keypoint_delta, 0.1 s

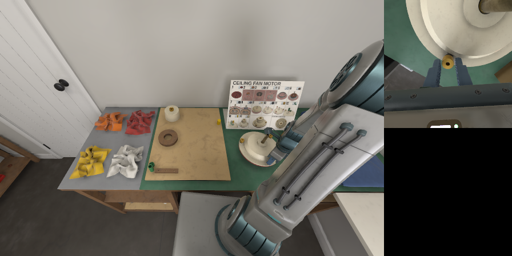R 384 626 318, 0 100 0, 75 0 66, 25. Base. Camera 716, 0 77 64, 100 0 0

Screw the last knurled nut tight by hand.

R500500500499500500500500500 B500500500
